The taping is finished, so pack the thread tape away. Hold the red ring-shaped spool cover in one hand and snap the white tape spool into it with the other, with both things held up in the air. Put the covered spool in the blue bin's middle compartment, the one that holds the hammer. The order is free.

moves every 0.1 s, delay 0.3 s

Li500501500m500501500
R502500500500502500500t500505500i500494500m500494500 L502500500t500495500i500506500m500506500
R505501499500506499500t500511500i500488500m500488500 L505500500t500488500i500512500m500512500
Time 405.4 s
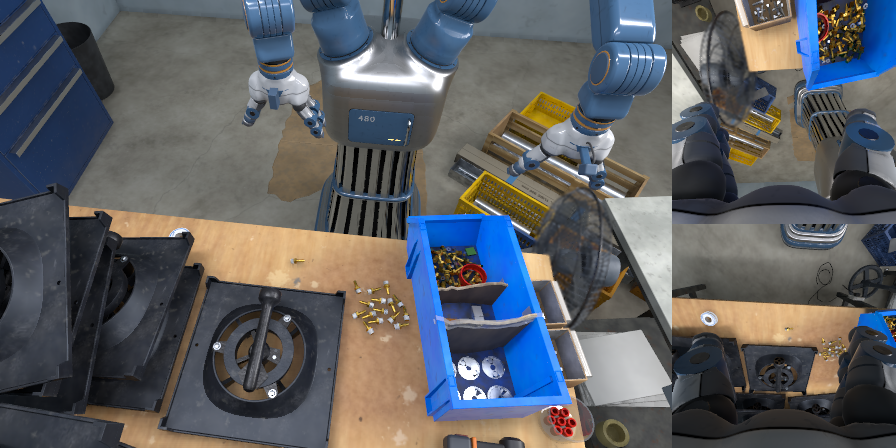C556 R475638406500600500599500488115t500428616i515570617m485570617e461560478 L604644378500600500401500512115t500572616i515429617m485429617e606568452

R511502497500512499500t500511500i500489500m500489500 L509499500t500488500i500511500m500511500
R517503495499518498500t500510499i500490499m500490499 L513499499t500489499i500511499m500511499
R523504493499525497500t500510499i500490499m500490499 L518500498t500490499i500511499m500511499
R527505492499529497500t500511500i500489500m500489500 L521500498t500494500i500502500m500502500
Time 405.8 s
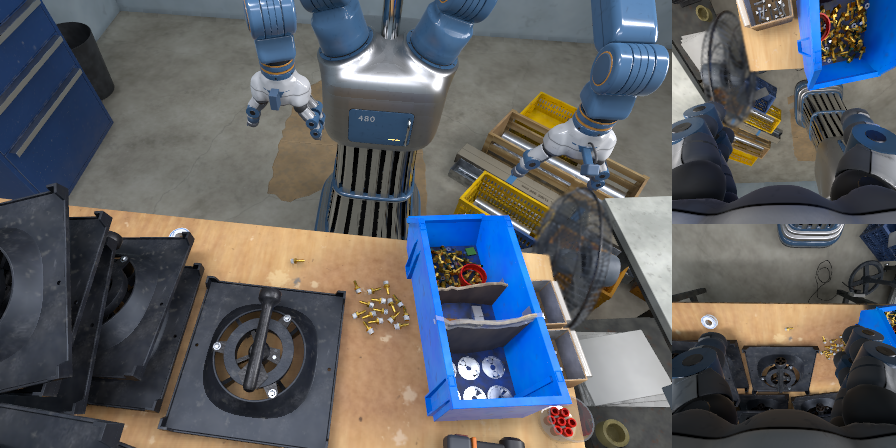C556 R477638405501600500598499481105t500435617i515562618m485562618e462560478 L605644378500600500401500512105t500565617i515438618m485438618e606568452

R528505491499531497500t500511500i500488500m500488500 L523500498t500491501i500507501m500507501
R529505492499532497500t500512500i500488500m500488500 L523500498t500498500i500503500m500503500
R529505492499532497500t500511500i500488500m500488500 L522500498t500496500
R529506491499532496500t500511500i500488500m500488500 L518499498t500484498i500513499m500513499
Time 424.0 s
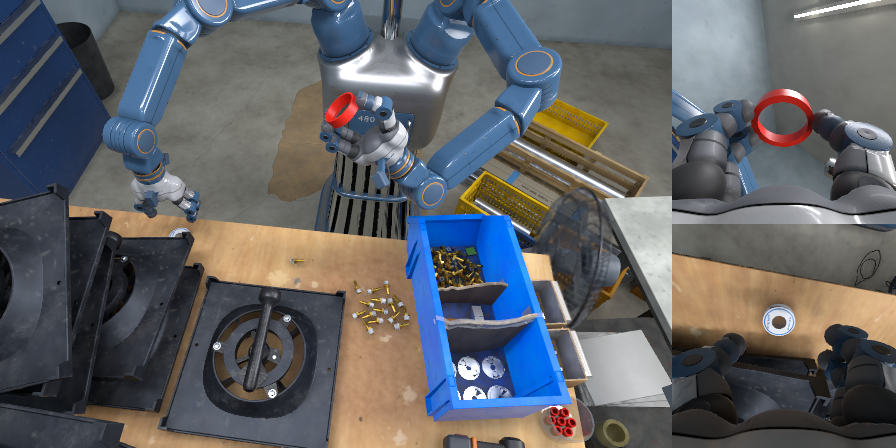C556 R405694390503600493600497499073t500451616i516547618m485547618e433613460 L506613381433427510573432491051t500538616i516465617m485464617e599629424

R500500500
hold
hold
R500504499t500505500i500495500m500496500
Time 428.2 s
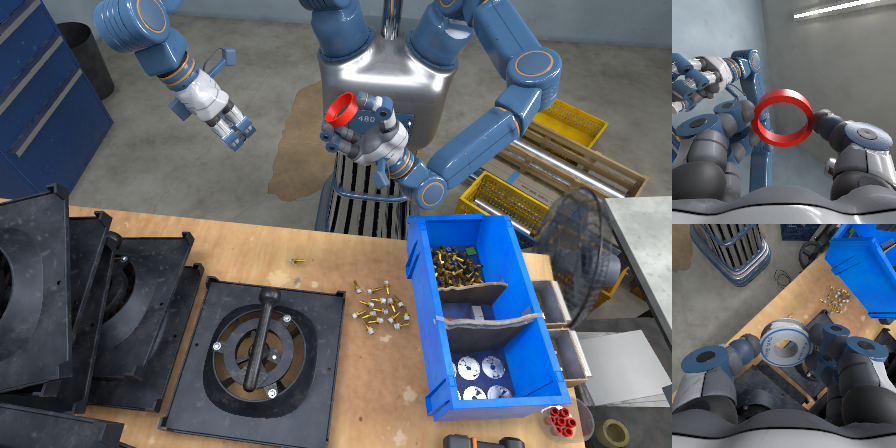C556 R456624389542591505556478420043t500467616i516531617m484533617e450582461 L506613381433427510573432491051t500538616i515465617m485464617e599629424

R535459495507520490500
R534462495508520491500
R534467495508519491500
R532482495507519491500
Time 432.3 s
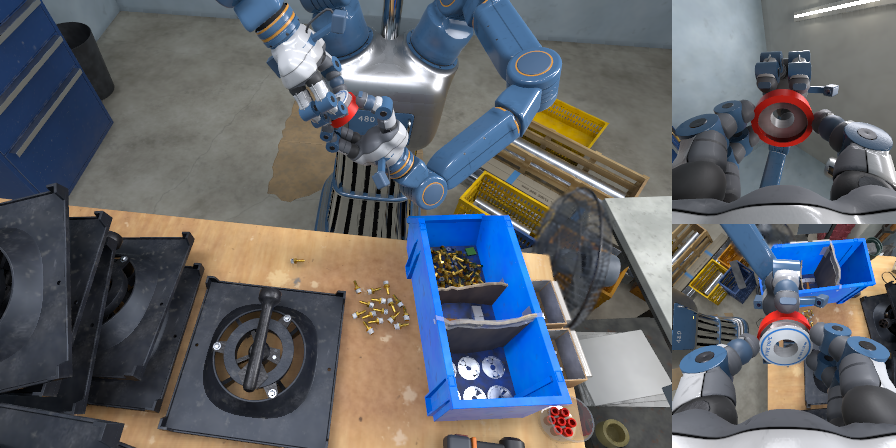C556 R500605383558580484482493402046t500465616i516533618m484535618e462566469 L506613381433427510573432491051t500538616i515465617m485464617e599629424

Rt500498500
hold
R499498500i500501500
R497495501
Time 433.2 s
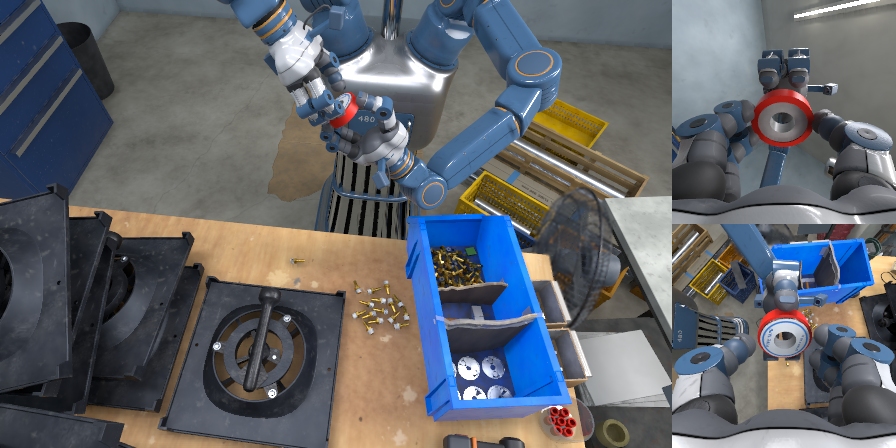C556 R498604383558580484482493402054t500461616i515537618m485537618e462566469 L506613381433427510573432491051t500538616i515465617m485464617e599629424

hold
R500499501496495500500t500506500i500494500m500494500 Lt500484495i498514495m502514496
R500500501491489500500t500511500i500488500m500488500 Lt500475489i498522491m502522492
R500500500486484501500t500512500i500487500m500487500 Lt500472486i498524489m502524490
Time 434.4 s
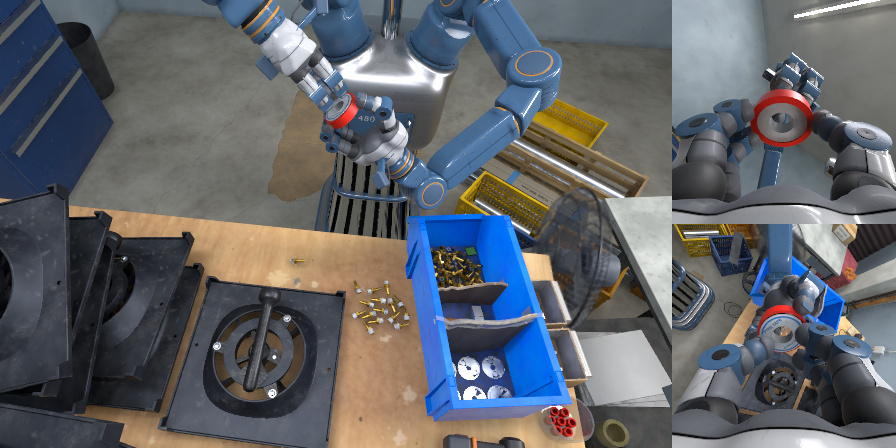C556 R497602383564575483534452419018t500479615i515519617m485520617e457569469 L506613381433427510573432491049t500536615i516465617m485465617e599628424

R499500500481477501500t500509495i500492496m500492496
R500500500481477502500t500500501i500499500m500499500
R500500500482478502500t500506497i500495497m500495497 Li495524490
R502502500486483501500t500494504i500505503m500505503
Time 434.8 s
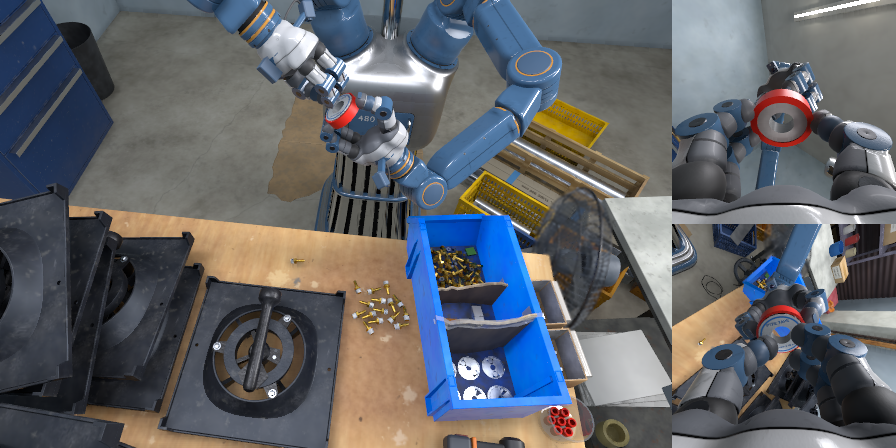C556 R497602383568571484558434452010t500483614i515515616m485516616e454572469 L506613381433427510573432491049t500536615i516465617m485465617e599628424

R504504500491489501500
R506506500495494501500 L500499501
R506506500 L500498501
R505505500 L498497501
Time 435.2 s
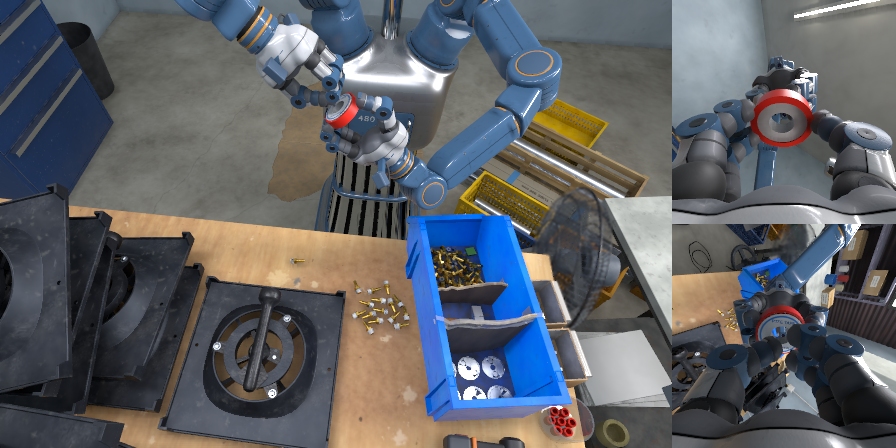C556 R497603383571570487568428487005t500486613i515513615m485513615e452575466 L506613381433427510573432491049t500536615i516465617m484465617e599628424

R505505500 L496495501
R506505500 L494493502
R508506500t500497502 L493491503
R509507500t500496502 L492490504m504523491
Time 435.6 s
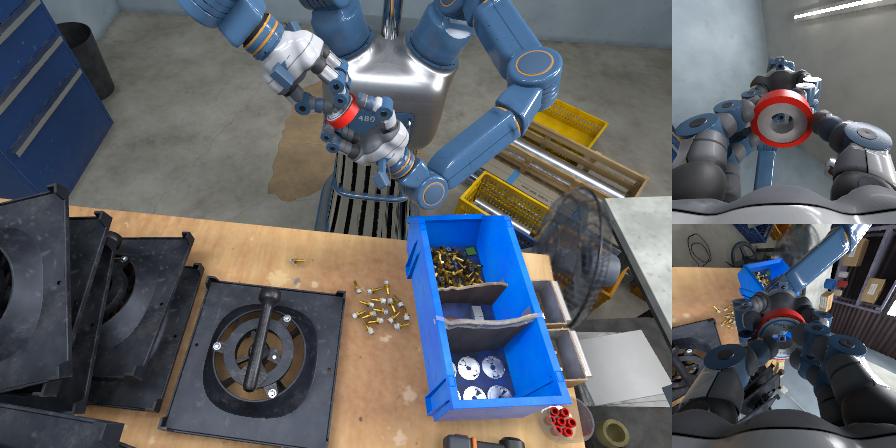C556 R499605382570570488570429492010t500483615i515516617m485517617e452576466 L506613381432427510572432491048t500536615i516465617m484465617e599628424

R509508501t500496503i500501501 L491490504t500473487i499523491m501523491
Rt500495503 L492491504499501501500
R508506501i500502501 L493492504
R505502501t500494504 L496495503
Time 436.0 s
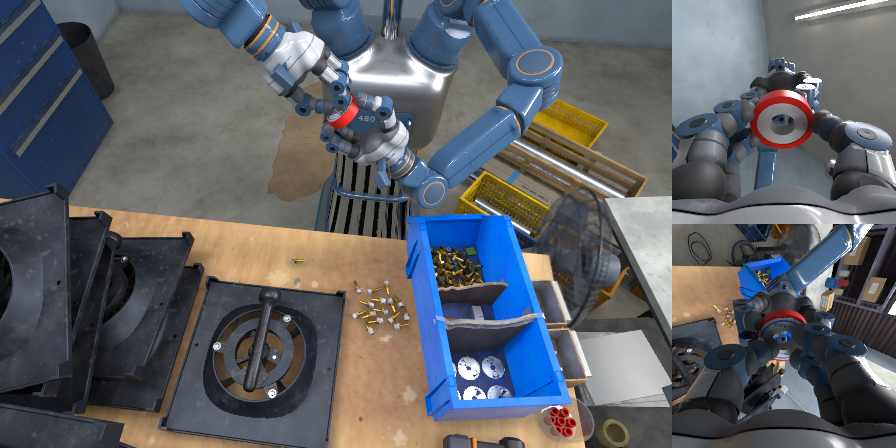C556 R499605382570570487570429492010t500484614i515516617m485517617e452576466 L506613381432427509572431491048t500536615i516466616m484466616e599628424

R501498502 L498497503
R494492503501500499500t500494504 L500499502
R487486503t500494502i499500500 L501499501
R484482503t500499500i500499500
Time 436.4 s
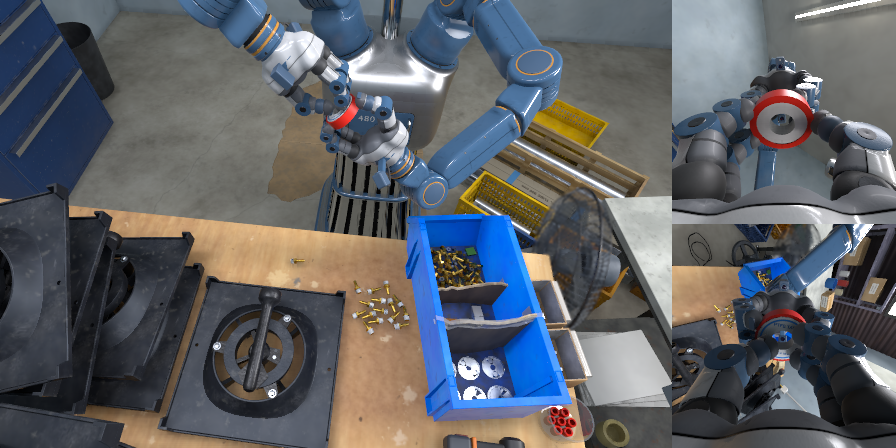C556 R499605382570570487570429492011t500483615i515517617m485517617e452576466 L506613381432427510572431491048t500536615i517466616m483466616e599628424

R486484503t500502498
R492490503t500504498
R497496502
hold
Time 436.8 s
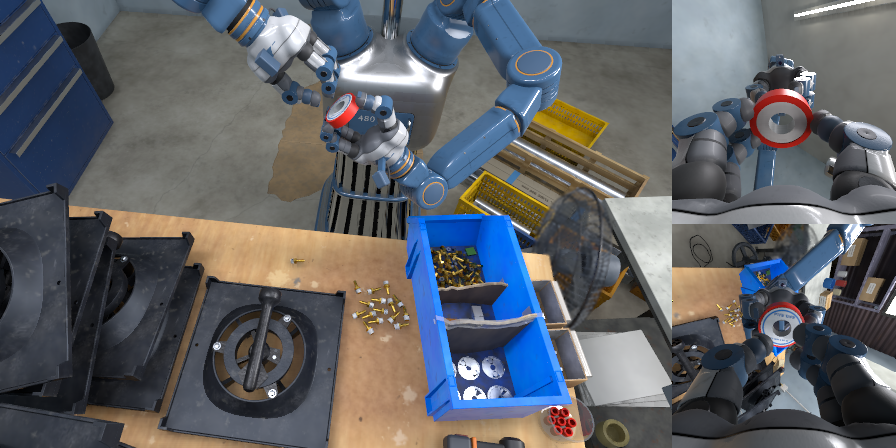C556 R493599383571570488569428491016t500478618i515517618m485517617e452575466 L506613381433427510573432491047t500536615i518465616m483467617e599628424

R500499500
L500500501
hold
hold
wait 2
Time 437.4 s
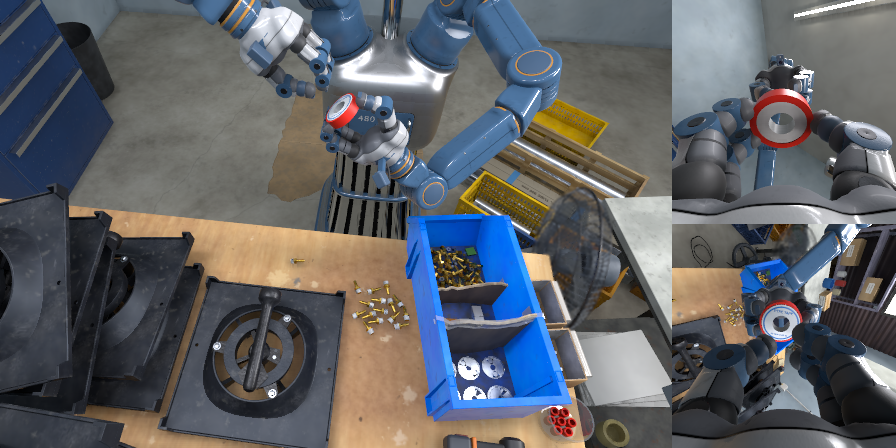C556 R492598384571570488569428491013t500481616i515517618m485517617e452575466 L506613381433427510573432491047t500536615i518465616m483467617e599628424

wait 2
R495497501t500495500i500506500m500505500
R490494502t500489500i500511500m500511500 L501500500500500499500
R481490504t500484500i500516500m500516500 L504502499500499495500
R474485505t500481500i500519500m500519500 L508505497499497490500
R470483506t500480500i500521500m500521501 L513508495498496483500
R469483506t500482500i500519500m500519500 L517512493498495477500
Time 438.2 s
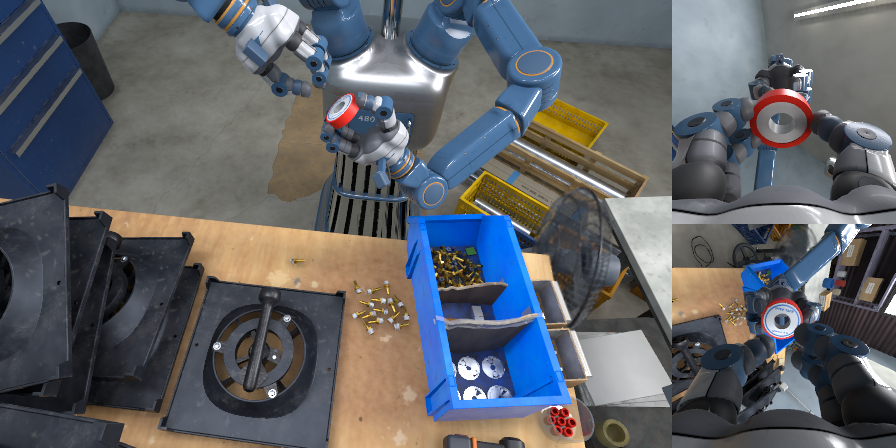C556 R490596384571570488569428491019t500478616i515520617m485520617e452575466 L507613381432427510572432491047t500536615i518465616m483467617e599628424

R474485505 L520514491498495474500
R482489504 L521515490497494472500
R490495502 L521515489497494471500i496524491m503522491
R496498501 L521515490497494470500
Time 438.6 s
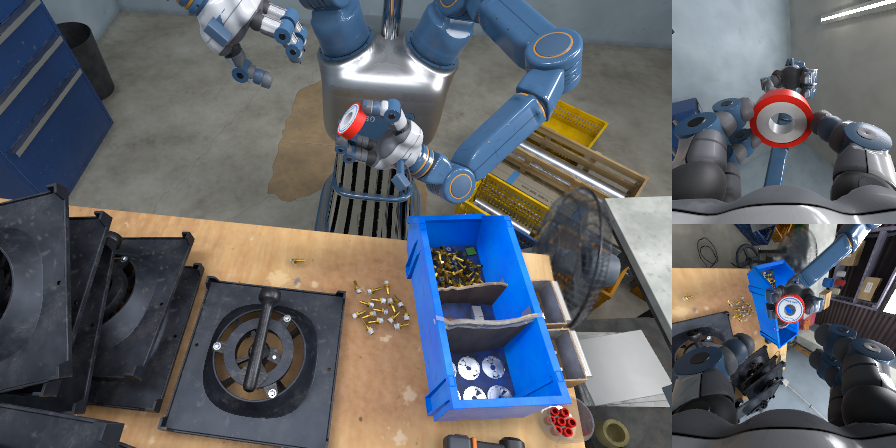C556 R477590386571570488569428491061t500457616i515540618m485540618e451577465 L512617379417445507554416496047t500536615i518465616m483467617e607618427

L520515490497494470500
L520515490498494471500
L520515490498493471500
L521515489497493471500
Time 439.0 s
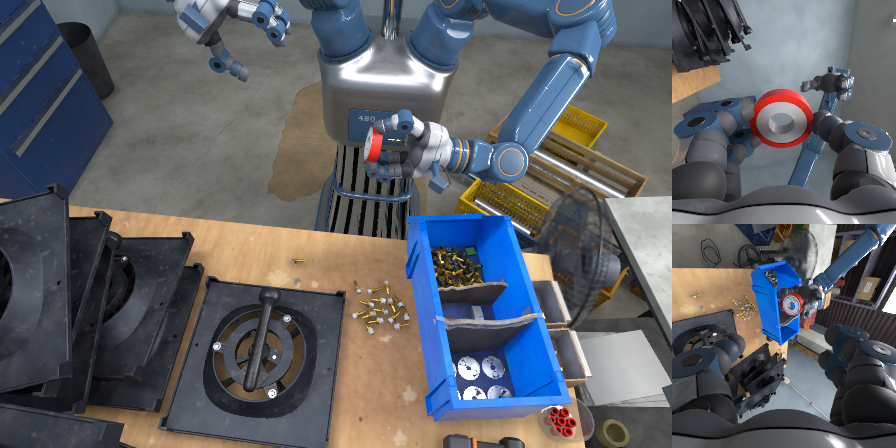C556 R472587387571570488569428491074t500451616i515548618m485548617e452579463 L521624374401486500514401503047t500536615i518465617m483467617e613600433

L522516488496494471500
L524517486496494471500
L526518483495493471500
L528519480494492471500
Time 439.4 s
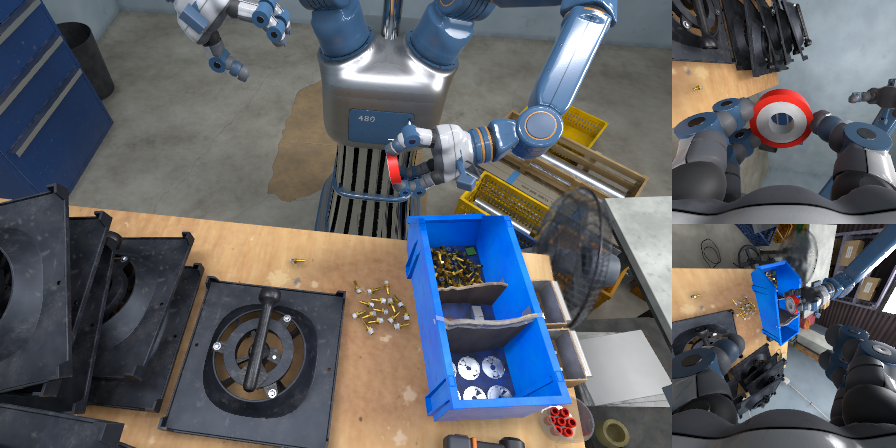C556 R472587387571570488569428491075t500450616i515548618m485548617e452579463 L530630369405529490470405506047t500536615i518465617m483467617e610584440

L530520478494492471500
L532520476494493471500
L532521476493493472500
L531522476493493472500
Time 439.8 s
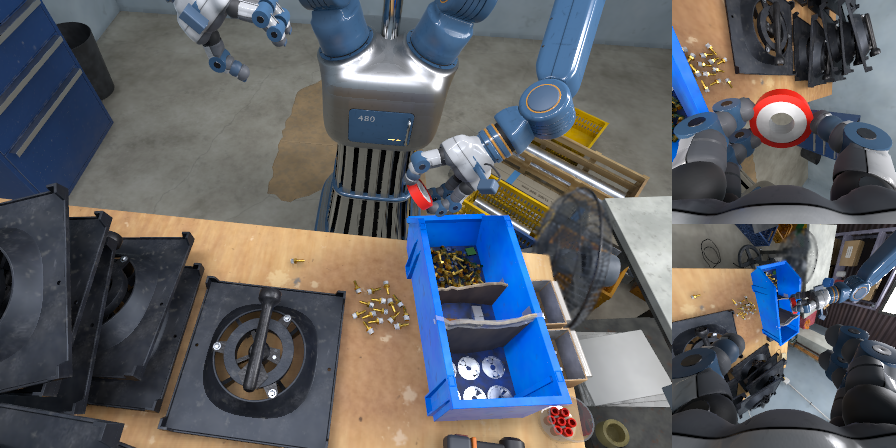C556 R472587387571570488569428491075t500450616i515548618m485548617e452579463 L541639362427565478432427508047t500536615i518465617m483467617e601575443

L530523476493493472500
R500499501 L529524476493493473500
L524526476494494477500
L519529476496495482500
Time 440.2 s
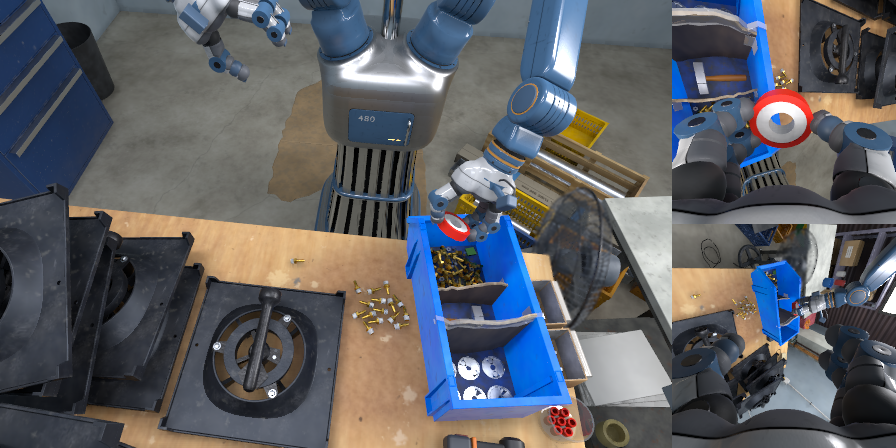C556 R472587387571570488569428491075t500450616i515548618m485548617e452579463 L555647351462585464408462505047t500536615i518465617m483467617e590574442

L512534477498497489500i495524490
L506538478499499494500
L503541481
L501541486
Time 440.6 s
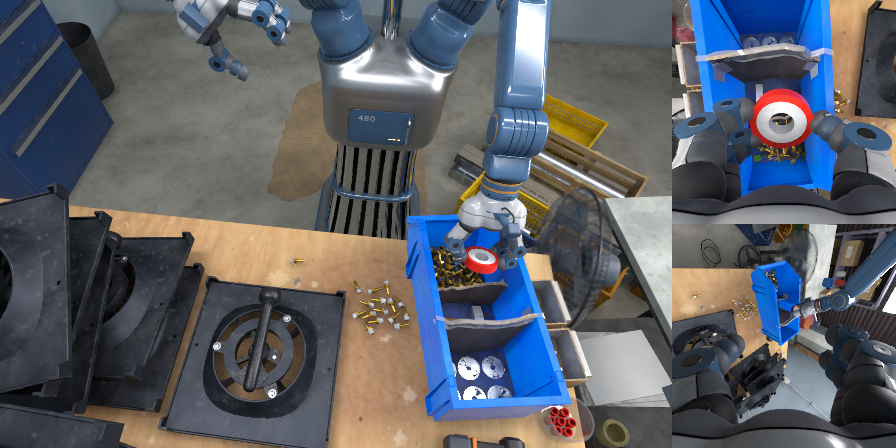C556 R472587387571570488569428491075t500450616i515548618m485548617e452579463 L566658340496589454400495498047t500536615i518465617m483467617e576581436

L500541491
L500540494
L500540497
L500540498
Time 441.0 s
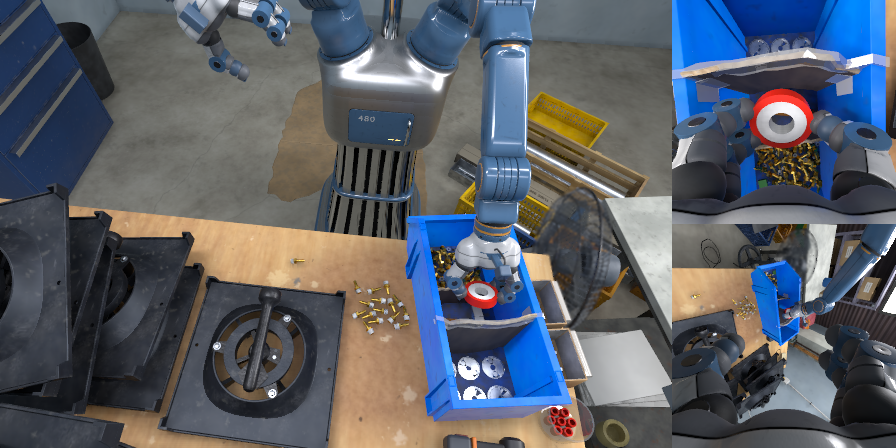C556 R472587387571570488569428491075t500450616i515548618m485548617e452579463 L568675332501589454400500497047t500536615i517465617m483467617e573597428

L500536498
L500530499
L500522499
L500516500
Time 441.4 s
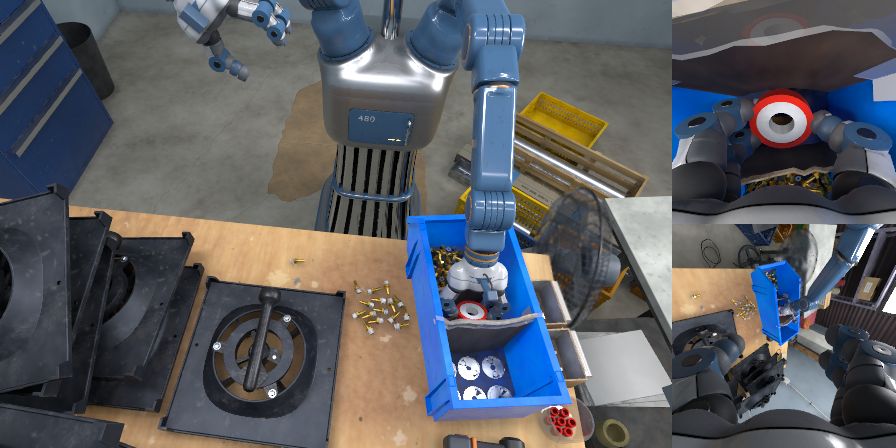C556 R472587387571570488569428491075t500450616i515548618m485548617e452579463 L568692329501589454400500497047t500536615i517465617m483467617e572610424

L501510500
L500505501
L500501500
hold
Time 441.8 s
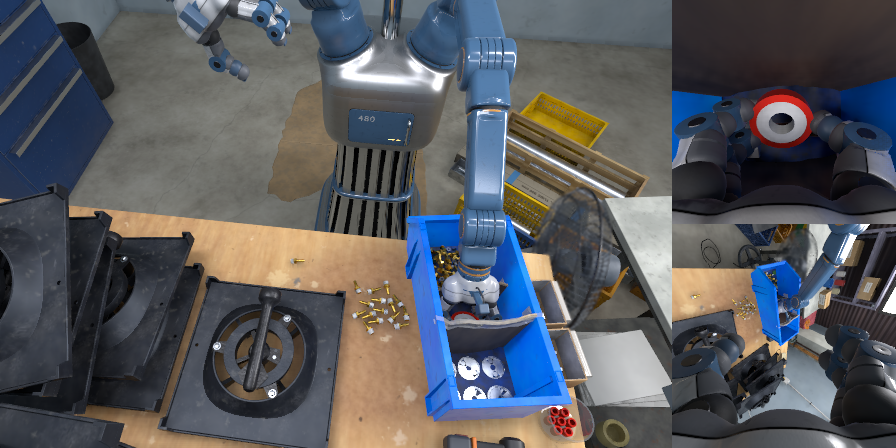C556 R472587387571570488569428491075t500450616i515548618m485548617e452579463 L568703329501588453400500497047t500536615i517465617m483467617e572620423

L500500501
hold
hold
hold
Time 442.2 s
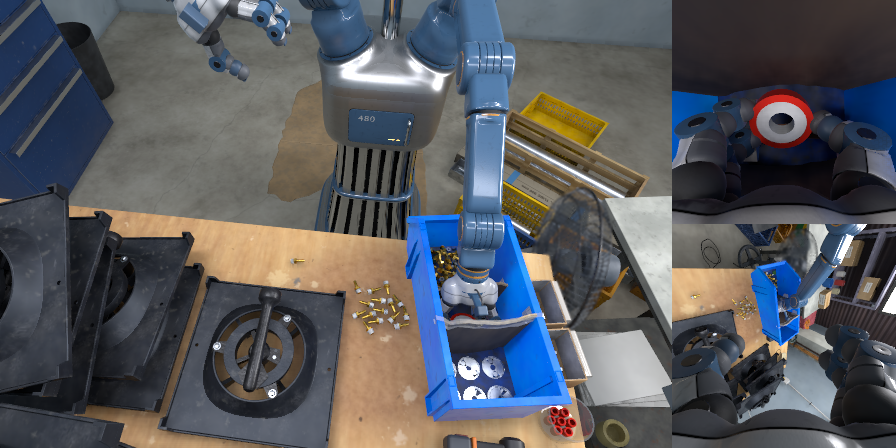C556 R472587387571570488569428491075t500450616i515548618m485548617e452579463 L568705329501588453400500497047t500536615i517465617m483467617e572621423

L500499500t500486495i498513496m502512496
Lt500499500i500501500m500501500
Lt500501500i500499500m500499500
Lt500501500i500499500m500499500
Lt500501500i500499500m500498500
Lt500502500i499498500m500498500
Lt500509500i498491500m501490500
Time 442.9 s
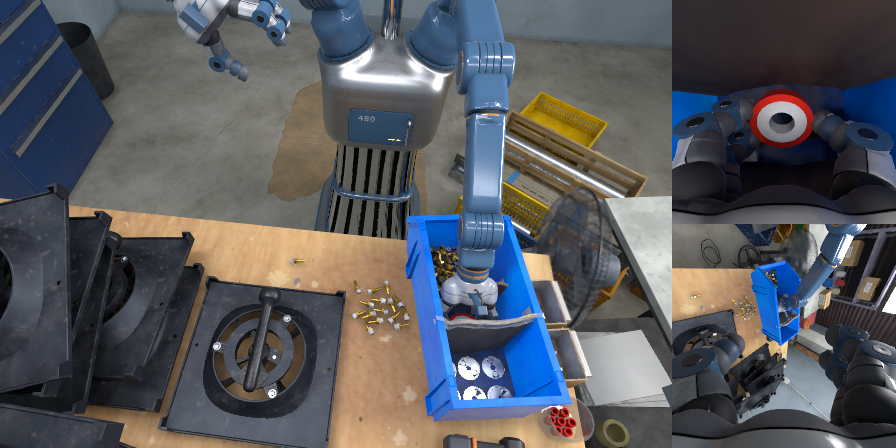C556 R472587387571570488569428491075t500450616i515548618m485548617e452579463 L568705329501588453400500497051t500538615i518464617m482465617e572621423

Lt500511500i498489500m502488500
Lt500507501i498493500m503487500
Lm502490500
Lm501497500
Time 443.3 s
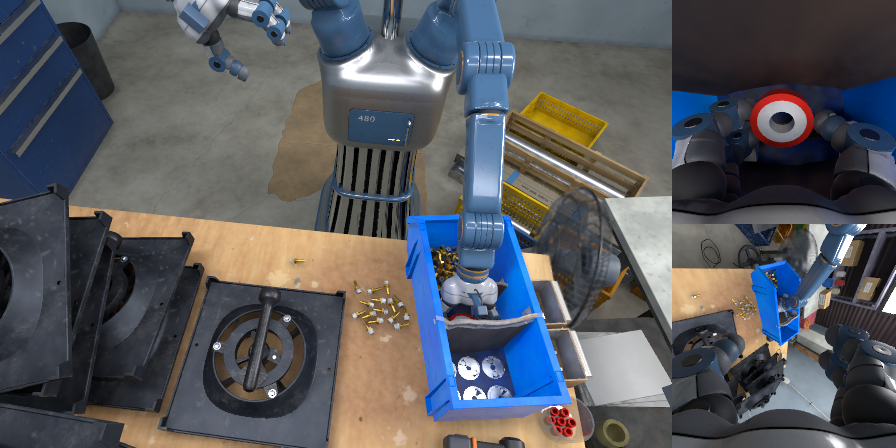C556 R472587387571570488569428491075t500450616i515548618m485548617e452579463 L568705329501588453400500497056t500540615i517461617m483463617e572621423

Lm500502500
L500497501
L500493501
L500486502
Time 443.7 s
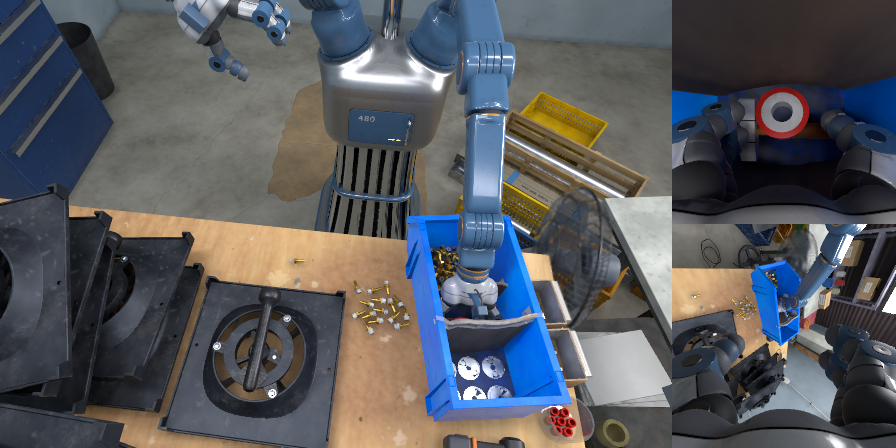C556 R472587387571570488569428491075t500450616i515548618m485548617e452579463 L568705329501588453400500497072t500547616i515454617m485451617e572621423

L500478504
L500469506
L500461508
L500454510
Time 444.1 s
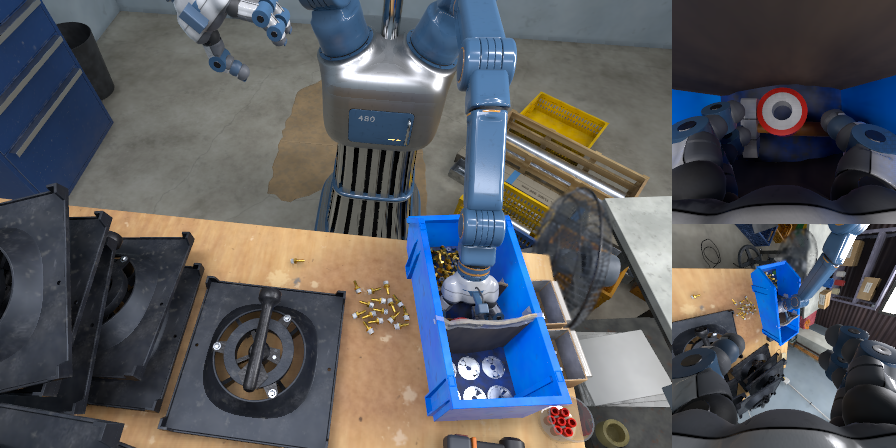C556 R472587387571570488569428491075t500450616i515548618m485548617e452579463 L568702329501588453400500497071t500547616i515454617m485454617e572618423

L499449512e503456514
L500448515e503455518
L500450519e502456521
L499454525e501457525
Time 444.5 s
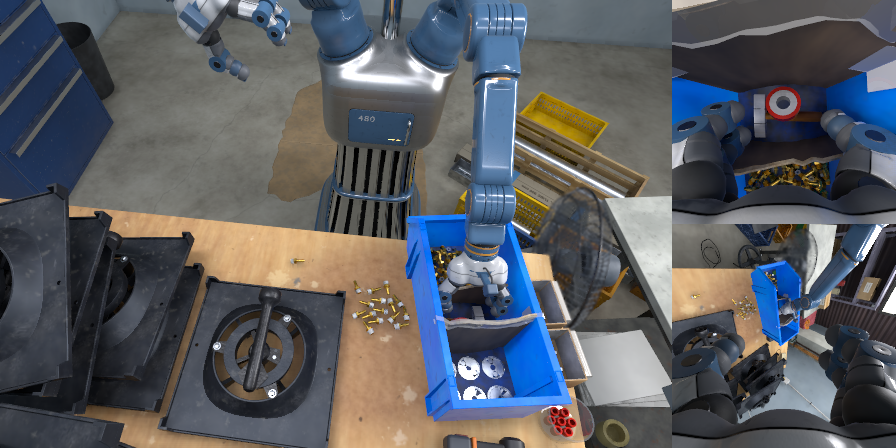C556 R472587387571570488569428491075t500450616i515548618m485548617e452579463 L568686332501588453400500497071t500547616i515454617m485454617e572602426

L498458531e502456529
L498464533e502460530
L499472530e502468527
L500482522e501480519
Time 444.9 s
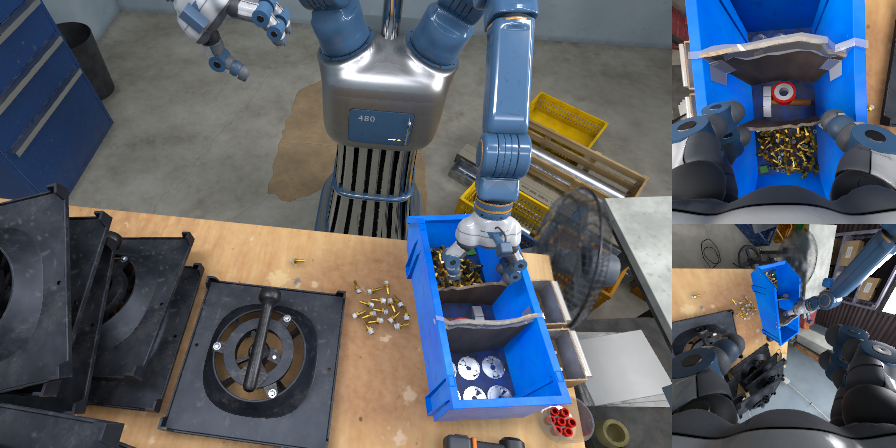C556 R472587387571570488569428491075t500450616i515548618m485548617e452579463 L568664340501588453400500497071t500547616i515454617m485454617e573582436

L500491511e501490510
L500497504e500497503
Le500499501
L500499500
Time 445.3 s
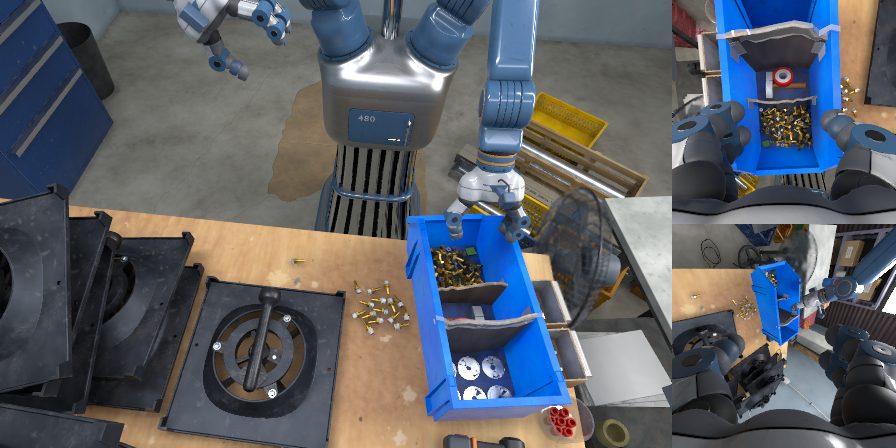C556 R472587387571570488569428491075t500450616i515548618m485548617e452579463 L567652353501588453400500497071t500547616i515454617m485454617e574568447

hold
hold
hold
hold
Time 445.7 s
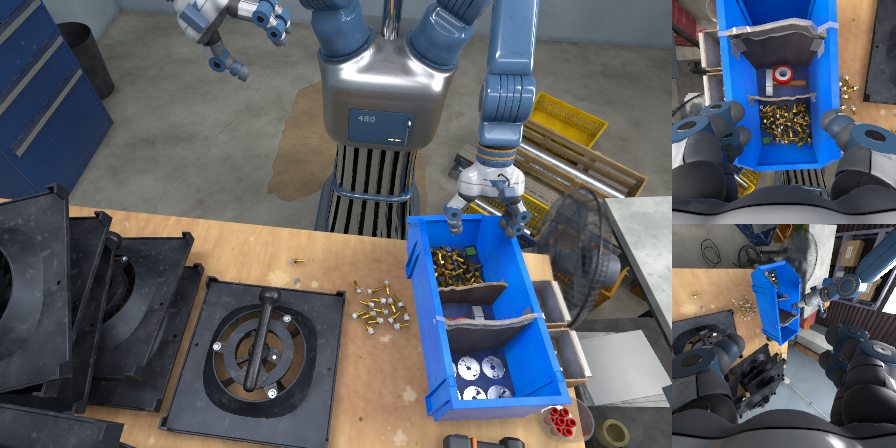C556 R472587387571570488569428491075t500450616i515548618m485548617e452579463 L567651354501588453400500497071t500547616i515454617m485454617e574567448

hold
hold
hold
hold
